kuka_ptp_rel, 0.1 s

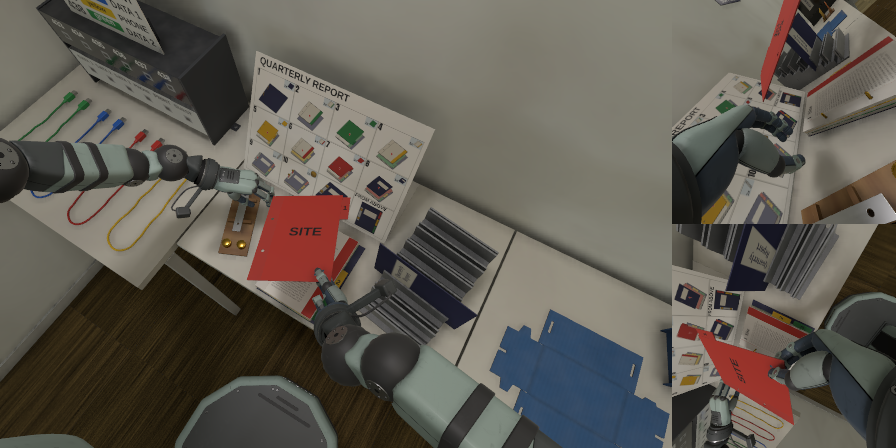R joints 84 42 72 124 35 30 94, 450 -27 224, 54 80 -26, -5 -27 -96, 0, tips 14 33 104, 20 43 105, 6 41 105, -9 36 47. L joints 80 36 33 61 -30 -27 -86, 564 205 97, 14 -27 -95, -47 83 -31, 30, tips 12 -18 104, 20 -61 105, 5 -61 105, -9 -34 55. Torso joints 833. Base. Camera 306 -150 841, 36 22 -91, 48 -88 -2

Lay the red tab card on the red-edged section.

R: PTP_REL {A1 -4.95, A2 -1.44, A3 -1.49, A4 -0.64, A5 -8.41, A6 6.24, A7 -3.72}
L: PTP_REL {A1 0.03, A2 0.00, A3 -0.02, A4 0.06, A5 0.02, A6 0.04, A7 -0.02}
L: GRIP(30.5)
